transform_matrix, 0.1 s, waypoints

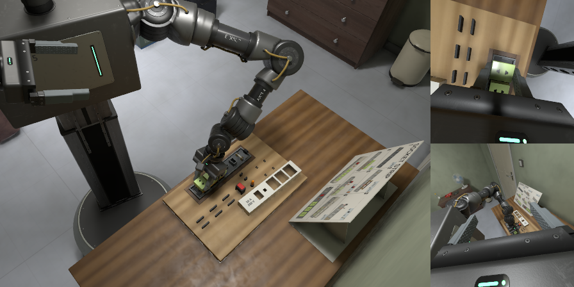R 310 23 692, 7 95 -29, 99 -10 -8, 110. L 322 281 81, 10 -36 -93, -96 -29 1, 43. Camera 862 21 1157, -51 29 -81, 45 89 3
right matrix: 0.105 0.992 0.068 0.310 0.283 -0.095 0.954 0.023 0.953 -0.081 -0.291 0.692; gripper: 0.110
left matrix: 0.272 -0.957 0.103 0.322 -0.886 -0.291 -0.360 0.281 0.375 0.007 -0.927 0.081; gripper: 0.043

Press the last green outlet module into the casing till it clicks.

right matrix: 0.106 0.992 0.068 0.310 0.283 -0.096 0.954 0.023 0.953 -0.082 -0.291 0.692
left matrix: 0.278 -0.955 0.104 0.316 -0.883 -0.297 -0.363 0.284 0.377 0.009 -0.926 0.079; gripper: 0.033
